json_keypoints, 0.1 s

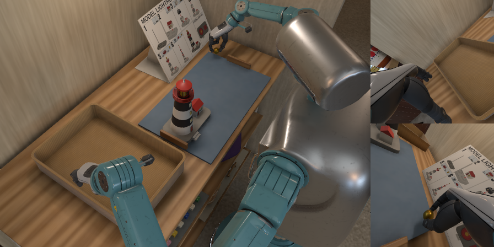R 580 -477 65, 0 0 -100, 74 67 0, 10, tips 16 29 124, 15 66 125, 6 43 67. L 443 422 247, 0 0 -100, -100 0 0, 96, tips 15 12 123, 21 -106 124, 4 -106 125. Base. Camera 85 647 975, 32 -56 -77, -84 -53 4
{"right": {"points": [580.2, -476.6, 185.2, 569.1, -487.2, 65.2, 591.5, -466.7, 65.2], "thumb": [15.5, 29.3, 124.4], "index": [15.3, 66.0, 125.4], "middle": [6.2, 43.4, 67.2]}, "left": {"points": [443.1, 422.1, 366.8, 385.1, 422.1, 246.8, 501.1, 422.1, 246.8], "thumb": [15.1, 12.0, 123.1], "index": [21.2, -105.6, 124.2], "middle": [4.1, -106.2, 125.3]}, "base": [0.0, 0.0, 0.000]}

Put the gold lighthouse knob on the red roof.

{"right": {"points": [573.8, -444.6, 218.4, 567.1, -452.3, 98.4, 580.7, -437.5, 98.4], "thumb": [16.3, 37.7, 122.5], "index": [15.9, 58.9, 123.7], "middle": [6.1, 43.4, 65.1]}, "left": {"points": [442.9, 422.2, 366.8, 384.9, 422.2, 246.8, 500.9, 422.2, 246.8]}, "base": [-0.1, -0.1, 0.000]}
